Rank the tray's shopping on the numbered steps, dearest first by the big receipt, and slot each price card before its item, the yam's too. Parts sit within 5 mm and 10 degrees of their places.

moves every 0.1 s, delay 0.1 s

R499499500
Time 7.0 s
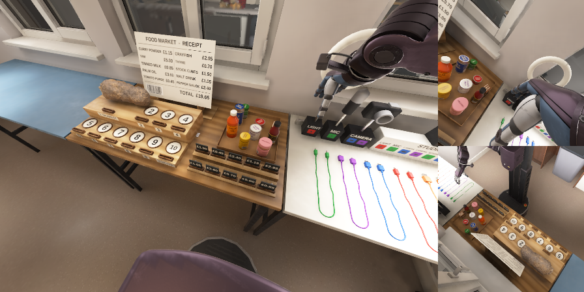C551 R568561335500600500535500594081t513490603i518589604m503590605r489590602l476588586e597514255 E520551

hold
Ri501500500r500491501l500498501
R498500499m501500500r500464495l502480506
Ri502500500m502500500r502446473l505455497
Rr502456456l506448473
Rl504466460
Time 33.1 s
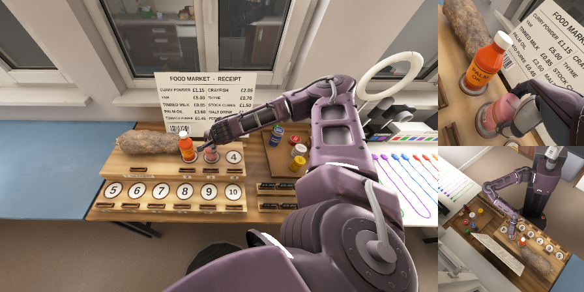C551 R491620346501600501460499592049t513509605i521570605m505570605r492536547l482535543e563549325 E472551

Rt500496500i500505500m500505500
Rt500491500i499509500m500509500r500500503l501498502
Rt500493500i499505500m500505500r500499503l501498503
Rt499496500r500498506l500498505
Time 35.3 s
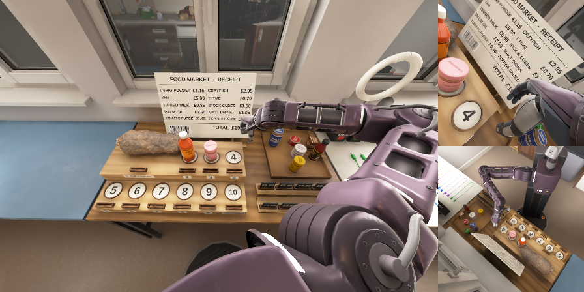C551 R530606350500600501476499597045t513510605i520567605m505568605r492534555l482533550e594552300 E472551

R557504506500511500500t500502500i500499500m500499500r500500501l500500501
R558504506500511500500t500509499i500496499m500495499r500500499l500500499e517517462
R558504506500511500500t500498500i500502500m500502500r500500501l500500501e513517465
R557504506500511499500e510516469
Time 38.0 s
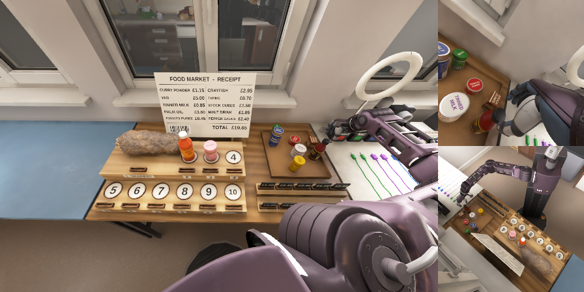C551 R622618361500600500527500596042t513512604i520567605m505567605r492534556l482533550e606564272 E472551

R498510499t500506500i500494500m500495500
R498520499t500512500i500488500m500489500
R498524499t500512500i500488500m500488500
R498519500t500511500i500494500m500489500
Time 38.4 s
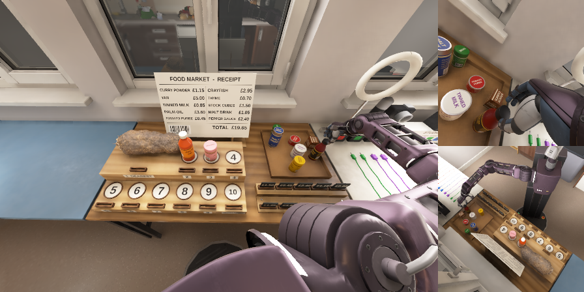C551 R622623360500600500527500596028t513519605i520559606m506560605r492534556l482533550e606564273 E472551

R499511500t500499500i500496500m500501500
Rt501508498i499496499m500498499r500500499l500500499
Rt501517495i499492498m499494497r500500497l501500498
Rt502520494i499491497m499491497
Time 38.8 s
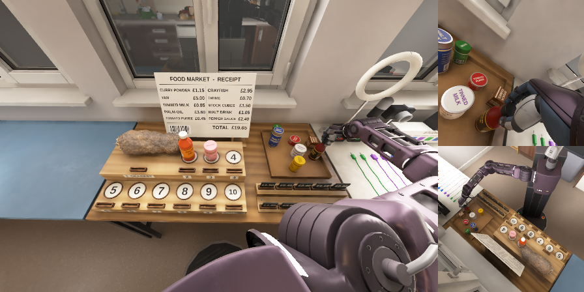C551 R622627361500600500527500596023t513521605i520555606m505557605r492534555l482533550e606565274 E472551

Rt501515495i499493497m500493497l501501498
Rt501516495i498491497m500492497r500500498l501500498
Rr500500498
R498493500m500492498r500500498l500500498
R498482500e501502496
R494467499r500500498l500500498
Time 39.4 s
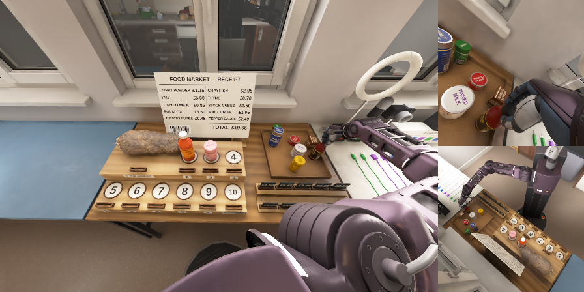C551 R622627360500600500527500596021t512522604i520555605m505557605r492534552l483533547e606564274 E472551

R488454498
R476449496500499500500t502517495r500500498l500500498
R463453495500497500500t502519494i499490497m500490496r500500498
R451463494500493500500t502522493i499489497r500501498l500501499e501501495
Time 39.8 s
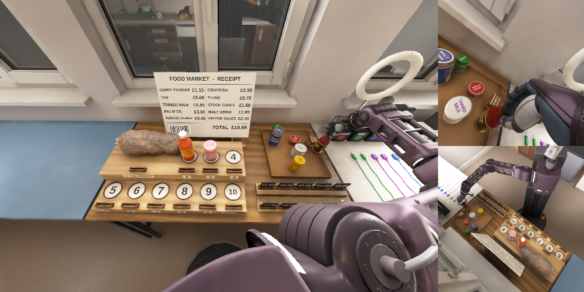C551 R618611360500600500527500596021t512522604i520555605m505557605r492534550l482533545e607563270 E472551

R444473493500489500500t502523492i499488496m499489495
R440481493500485500500i498489497m499489496
R439487492499483501500r499501499l500501499
R438490492499482501500
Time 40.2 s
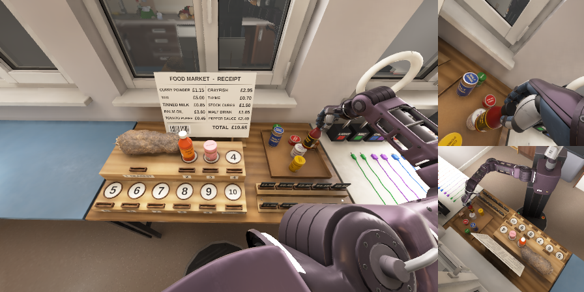C551 R598600357501600501514499599020t512523604i521554605m505556605r492535548l482534544e607563268 E472551

R437494492499482501500e498499510
R436496492500482500500
R437497492500482501500
R437498492500482501500
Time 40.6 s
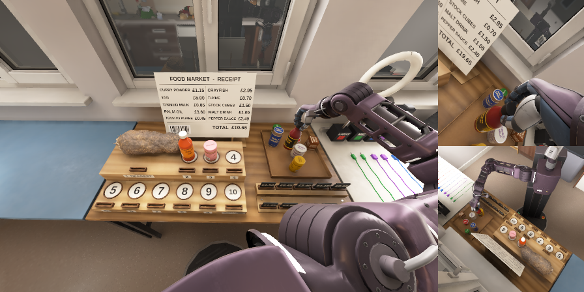C551 R574597354501600500491500600020t512523604i520555606m505557605r491535547l482535543e607562271 E472551

R437498492500482501500
R437499492500482500500
R438499492499482500500
R438500492499483501500
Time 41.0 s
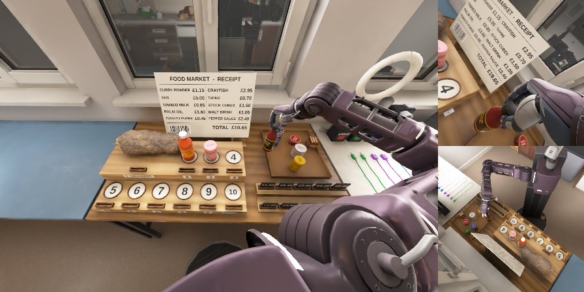C551 R550596351500600501467500594020t512523604i520555606m505557605r491535547l482535543e604558281 E472551

R439500491500484501500
R443502491500487501500
R450504493500492500500
R461507495500496500500
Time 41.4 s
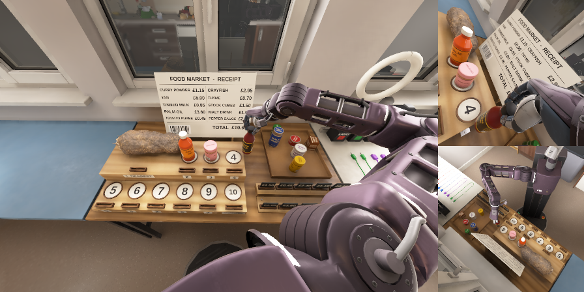C551 R527597348500600500447500585020t512523604i520555606m505557605r491535547l482535543e598553295 E472551

R475510496
R488509497
R496505498
hold
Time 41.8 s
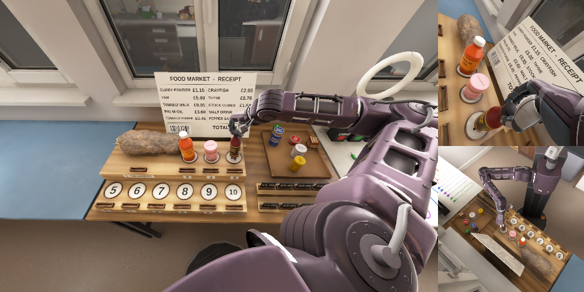C551 R516600346500600500444500583020t512523604i520555606m505557605r491535547l482535543e592551303 E472551

hold
hold
hold
R500499499
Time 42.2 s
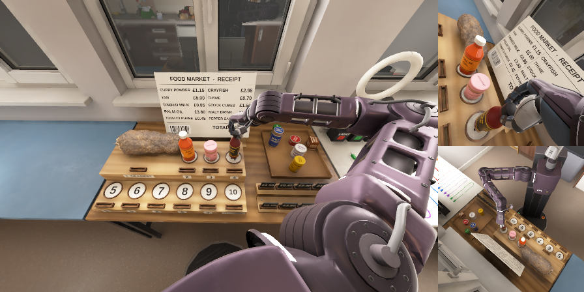C551 R515601346500600500444500583020t512523604i520555606m505557605r491535547l482535543e592551303 E472551

R501499499
hold
hold
hold
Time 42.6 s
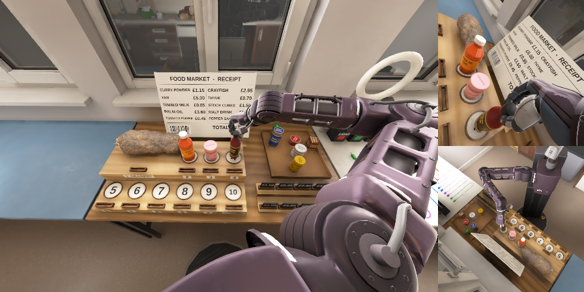C551 R516601346500600500444500583020t512523604i520555606m505557605r491535547l482535543e592551303 E472551

R499505497501500500500
R498511496502500500500
R499513496t503522493i498488496m500488495r500501500
R499510498t502517495i498491497m500491496
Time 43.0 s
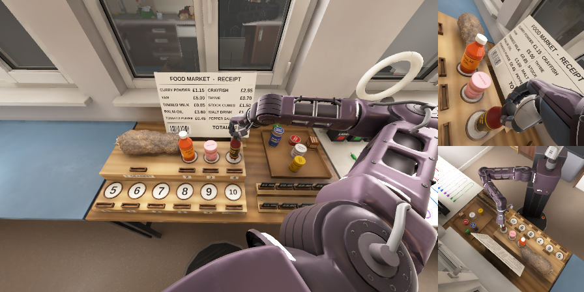C551 R516603346500600501444499583020t512523604i520555606m505557605r491535547l482535543e592552303 E472551

R499506499t501506499i499497499m500497499r500500499
Rt500499500i500501500m500501500r500499500
Rt500497500i500503500m500504500
Rt500496500i500505500m500505500
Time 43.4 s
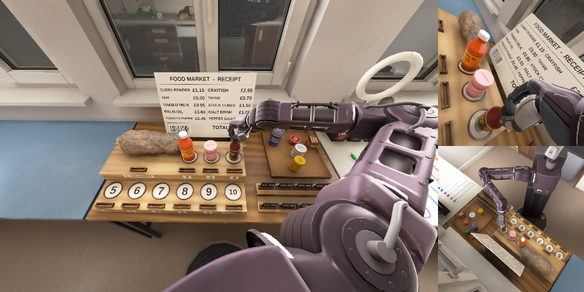C551 R516606346500600502444498583023t512522605i520556606m505557605r491536547l482535543e592552303 E472551

Rt500494500i500508500m500507500r500498502l500499501
Rt500496500i500506500m500503500r500499505l500499504
Ri500503500
Rr500500503
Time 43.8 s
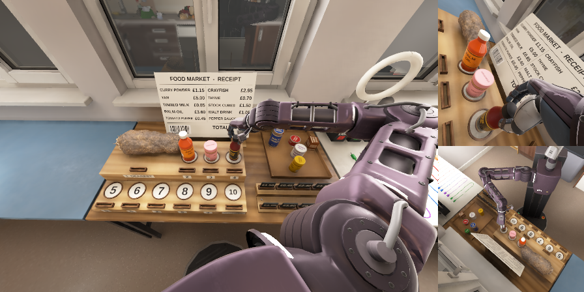C551 R516606346500600502444499583035t512516605i520563606m505564605r492534549l482534544e592552303 E472551

Ri500499500r500500502l501499504
Rr500500502
hold
Rr500500502
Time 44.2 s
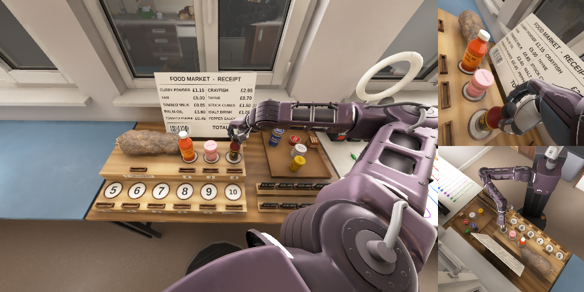C551 R516606346500600502444499583035t512516605i520563606m505563605r492534553l482533549e592552303 E472551

Rr500500502
R502495500
R507485501
R519480505501501499500t500488500i500512500m500511500
R535483510501503498500t500486500i500514500m500513500
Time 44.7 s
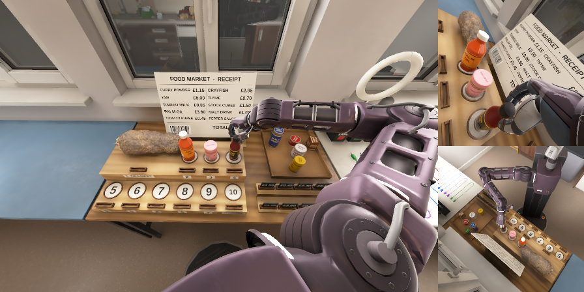C551 R517604346500600502444498583035t512516605i520563606m505563605r492534555l482532550e593552302 E472551

R548493514501506497500
R554502515502509496500e517510470
R555509516503512494500m500502500
R554513516503514493500e510510477
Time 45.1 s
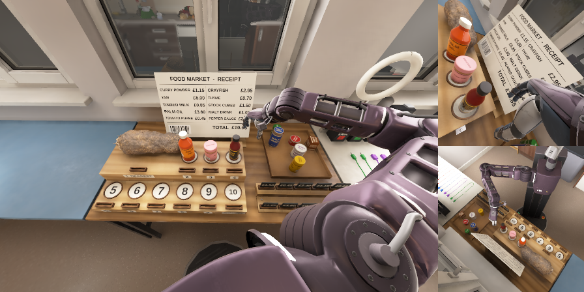C551 R534600351503600503450499587061t512502605i520576606m505576605r492534555l482532550e600554291 E472551

R553515516503514492500e508508481
R553517516504514492500e507508483
R553518516504514492500
R553519516503514492500
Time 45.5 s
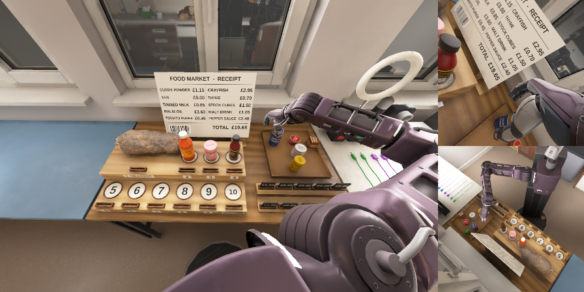C551 R556606358514599506467499594063t512502605i520576606m505576605r492534555l482532550e603558284 E472551

R553519516503514492500
R552520516503513493500
R552520516504513493500
R551520516504514493500
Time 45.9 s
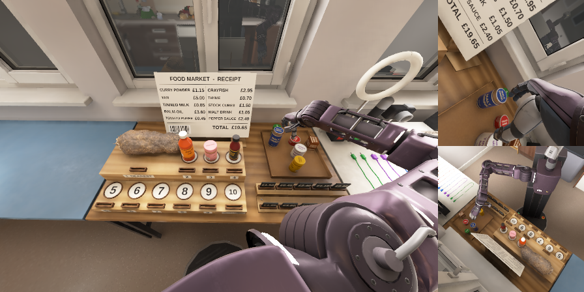C551 R578614364524597506485497599063t512502605i520576606m505577605r492534555l482532550e604558281 E472551

R551520516504514492500e495501511
R552520516504514492500
R552520517503513493500
R552522516503511494500
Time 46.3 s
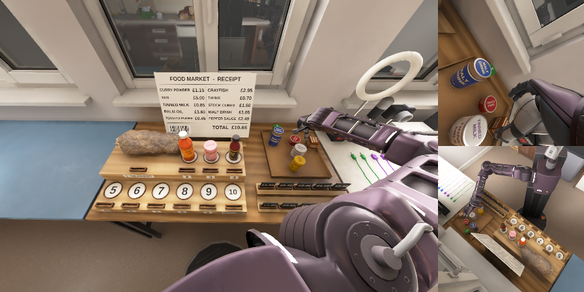C551 R599622370535594505504493600063t512502605i520576606m505577605r492534555l482532550e603558284 E472551

R547522516503508495500
R542522514502505497500
R531519510
R518517506501501499500e486507519
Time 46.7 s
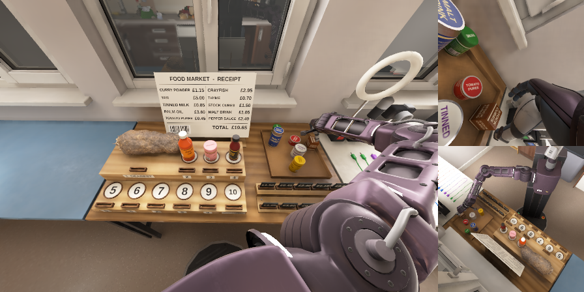C551 R619631376541591503515490598063t512502605i520576606m505577605r492534555l482532550e598557294 E472551

R507512503e491510512
R501506501
hold
hold
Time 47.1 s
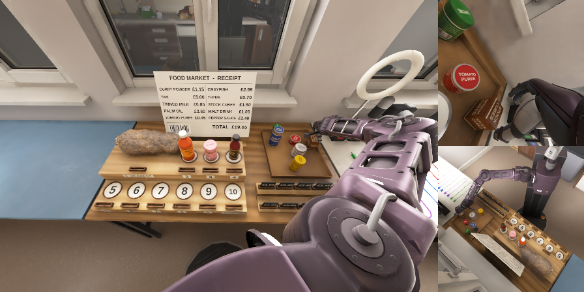C551 R624635378542591503516489598063t512502605i520576606m505577605r492534555l482532550e594558299 E472551

hold
hold
hold
R498508499500499500500
R498516498t501506500i500495500m500494500
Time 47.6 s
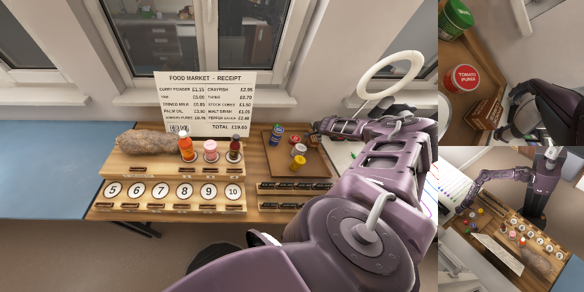C551 R624635378542591503516489598063t512502605i520576606m505577605r492534555l482532550e594558299 E472551

R498522498499498500500t501512500i500489500m500488500
R499521499t500512500i500489500m500488500
R499517500t500511500i500489500m500490500
R498513499t500503500i500500499m500499500
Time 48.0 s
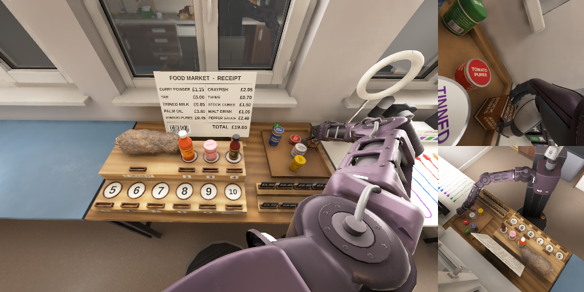C551 R624644378542591503514490599044t512511605i520567606m505567606r492534555l482532550e591561303 E472551

R499507499t501507499i500499499m500497498r500500498l500501499
Rt502512498i499498499m500495498l501500498
Rt502511499i499496500r500500497
R499500499t502512499i500494500m500492499l501500498
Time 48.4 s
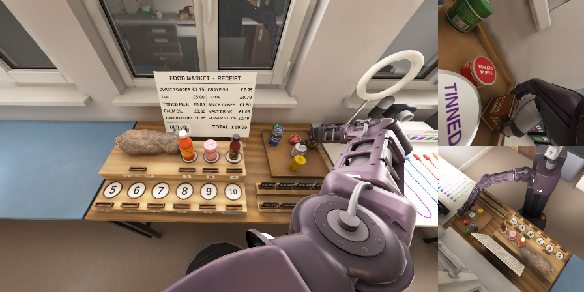C551 R624646378542591503514490599042t512512604i520567605m505567605r492534554l482533548e589564305 E472551

Ri500494500r500500498l500500498
Rr500500498l500500498
Rr500500498l500500498
R499493500
R499482500r500500498l500501498
R498466499
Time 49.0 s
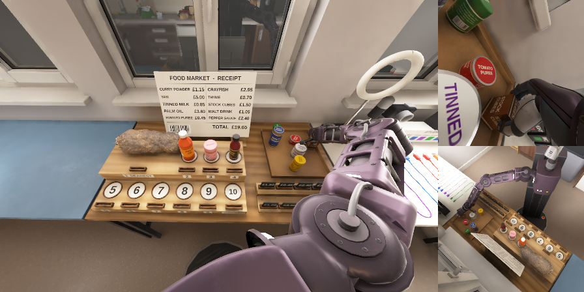C551 R624646378542591503514490599041t513512605i520566605m505566605r492533551l482533545e589564305 E472551

R495453497
R486446497r500501498l500501499
R474447497e518488473
R462454496500499500500e513492479
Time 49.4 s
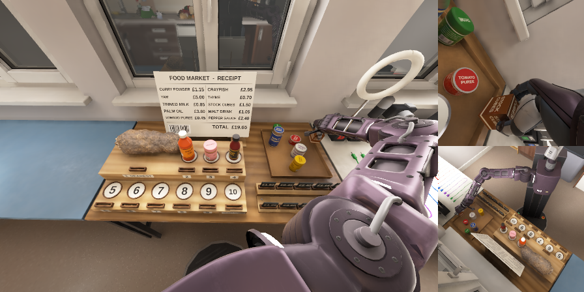C551 R622630378542591503514490598041t514512605i520566605m505566605r492534549l482534544e597557295 E472551

R453461496500498500500e509495486
R448468495500497500500e505497492
R445473494500495500500r500501499l500501499
R443478493500492500500
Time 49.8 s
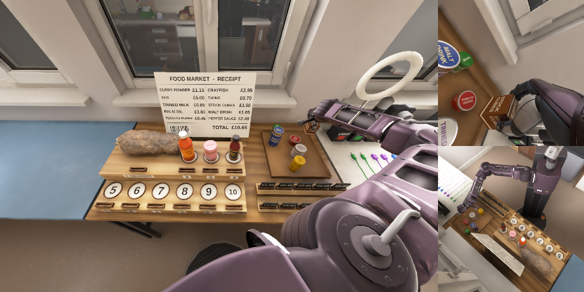C551 R605614376541591505512489599041t514512605i520566605m505566605r492534548l482534543e601555288 E472551

R441482493500490500500
R440484492500488500500
R439486492500487500500
R439487491500486500500
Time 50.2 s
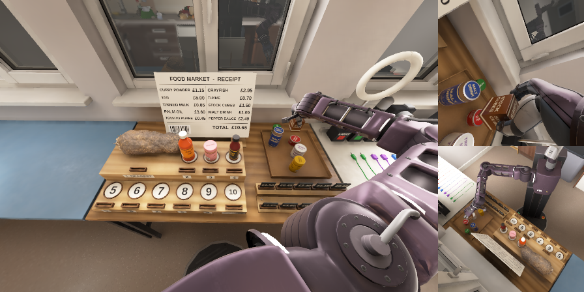C551 R583606374541591510499489599041t514512605i520566605m505565605r492535547l482535542e601554289 E472551

R440488490499486500500t499513498m500494499r499501500
R440489489499485501500
R440488489500485501500
R441488488500485500500
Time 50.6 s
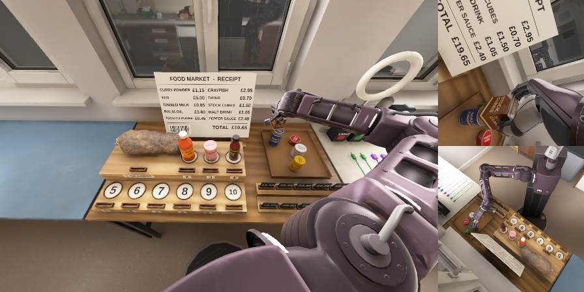C551 R559601370538591518480490597041t513512605i520566605m505566605r491536547l482535542e598554295 E472551

R441488487500486500500
R441489487500486500500
R441488487500486500500
R441488486500485500500
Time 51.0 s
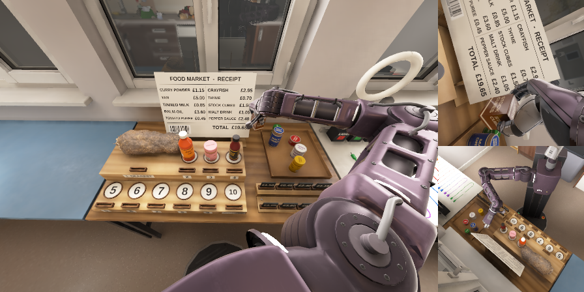C551 R536597366534591525461489592041t513512605i520566605m505566605r491536547l482535542e591553303 E472551

R441487485500485500500
R442488484500485500500
R442488484500486500500e467483524
R442488483499486501500e465477523
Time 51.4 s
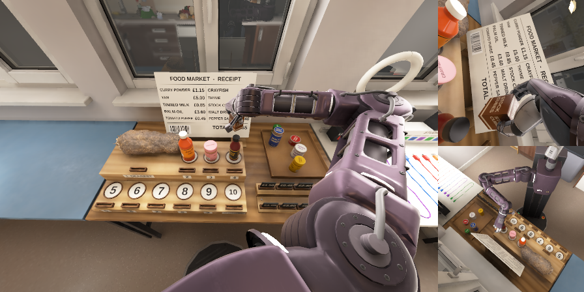C551 R513592361529591531444489582041t513512605i520566605m505566605r491536547l482535542e581552314 E472551

R442486483500485501500e462471520
R442488482500485500500e461469517
R443488482500485500500e457469514
R444487481500486500500e457477512
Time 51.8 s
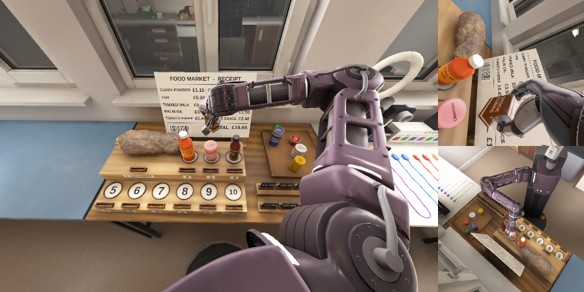C551 R490588354521591536428489569041t513512605i520566605m505566605r491536547l482535542e565541323 E472551

R443487480500486500500e458486511
R443488480500486500500e458490509
R444488480500485501500t501512498m500493498e458490505
R444487479500485501500
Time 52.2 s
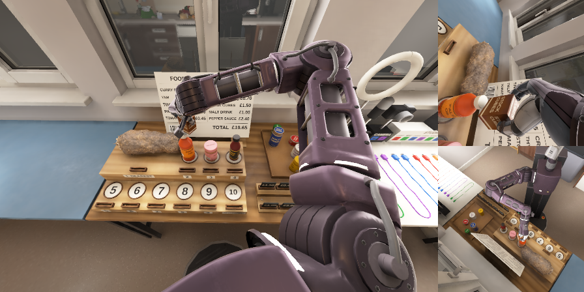C551 R468583347515591539417490554041t513512605i520566605m505566605r491536547l482535542e547534327 E472551

R445487478500485500500
R444487477500485500500
R445488477500486501500
R445488477500486501500
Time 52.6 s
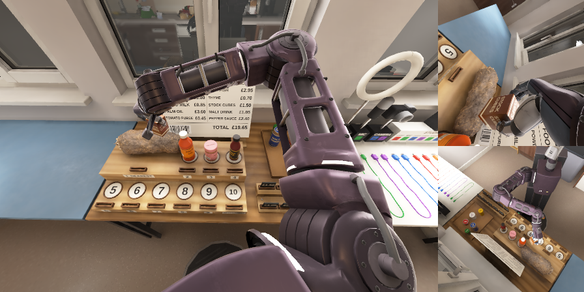C551 R446578339507591541407490536041t513512604i520566605m505566605r491536547l482535542e530530328 E472551

R445489477500486501500
R445489476500486501500
R445491475501486501500
R445494474501488500500
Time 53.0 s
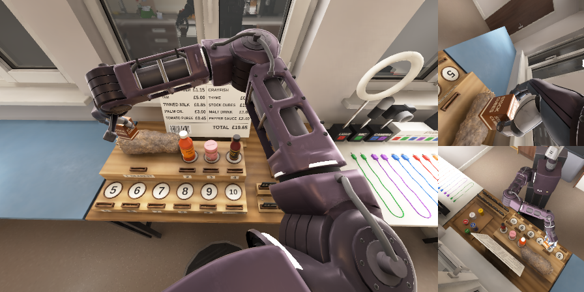C551 R424574331498591541402490518041t513512604i520566605m505566605r491536547l482535542e513530325 E472551

R445498473500491500500e453504480
R446503473500493501500e450506476
R447510474501495501500e451518475
R453522477e456534477
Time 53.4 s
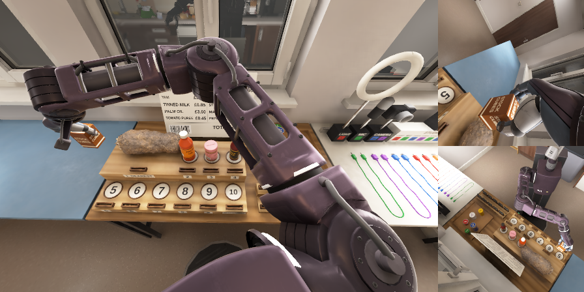C551 R402573321493591541401490504041t513512604i520566605m505566605r491536547l482535542e494532317 E472551

R463536481e463541480
R476548487e475545486
R489556494
R498560498e498548498
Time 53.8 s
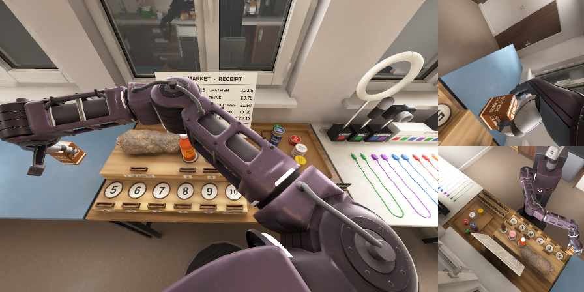C551 R387586314492591541401490502041t513512604i520566605m505566605r491536547l482535542e480546310 E472551

R501560500e501548497
R501561499500500500500e502550493
R501560499
R501556499
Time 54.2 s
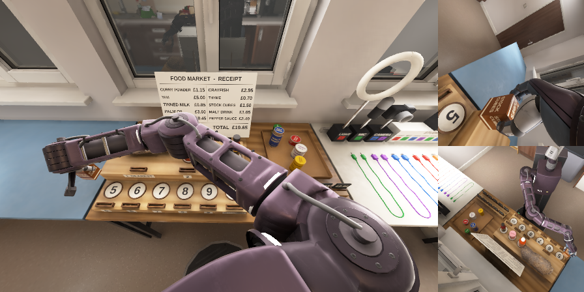C551 R386610313491591541401489502041t513512604i520566605m505566605r491536547l482535542e478565307 E472551

R501548499e500536485
R501539499
R501532499
R500521499
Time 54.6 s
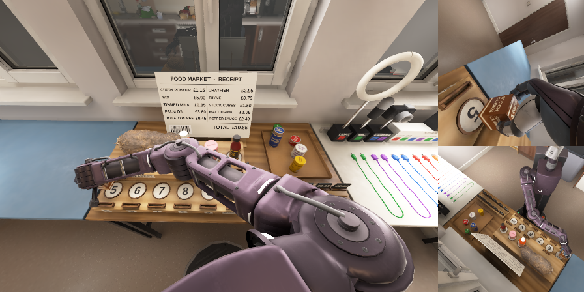C551 R386630313492591541401490502041t513512604i520566605m505566605r491536547l482535542e478579302 E472551

hold
R501502499
R501499499
hold
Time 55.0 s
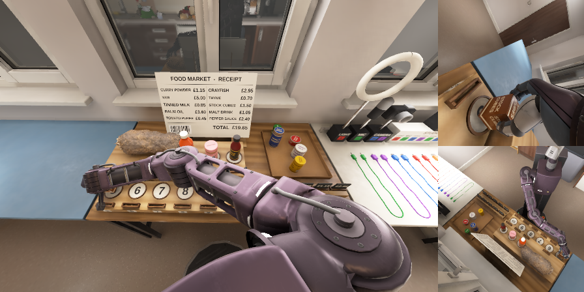C551 R386636313491591541401490502041t513512604i520566605m505566605r491536547l482535542e478582300 E472551

hold
hold
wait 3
R500503499498498499500
R500507498497496498500
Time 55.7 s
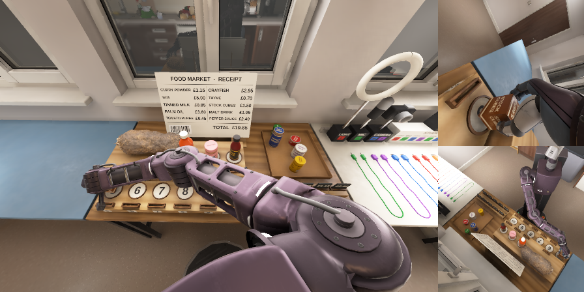C551 R386636313491591541401490502041t513512604i520566605m505566605r491536547l482535542e478582300 E472551

R500510498498497498500
R500510499t500509499i500497500m500495499
R500507499t500503500i500499500m500498500
R500503499t500499500i500501500m500501500
